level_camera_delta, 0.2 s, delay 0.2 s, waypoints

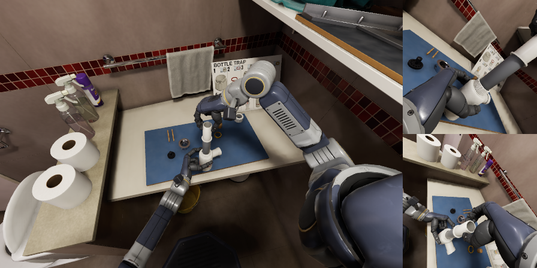R 21 425 361, -2 100 -3, -90 0 45, 24, tips 14 26 124, 24 65 126, 6 65 125, -10 43 56, -22 42 51. L 19 623 361, 87 14 48, 48 0 -88, 51, tips 16 -10 124, 24 -76 126, 6 -77 125, -10 -42 56, -22 -41 51. Base. Head -14 52. Camera 1519, 0 79 61, 100 0 0

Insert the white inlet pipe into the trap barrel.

R502506500500500500486t504526492i497483494m500489496r500499500l500500500 L501500500500500501486t502463492i498520496m499519495r500500501l501500501 B500500500 E501500
